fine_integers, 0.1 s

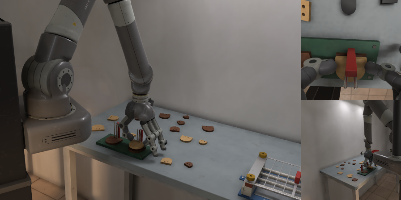R 405 41 37, 0 0 -100, 44 -90 0, 46, tips 0 -36 158, 30 96 176, 0 34 160, -30 95 176. Base. Camera -206 -921 638, 53 77 -35, 83 -55 5
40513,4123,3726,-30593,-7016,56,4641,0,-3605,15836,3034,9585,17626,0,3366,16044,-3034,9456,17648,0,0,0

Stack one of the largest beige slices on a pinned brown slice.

40522,4134,2916,-30580,-7016,-8,3140,0,-2805,15536,3034,9573,17634,0,2066,15544,-3034,9445,17656,-2,0,1
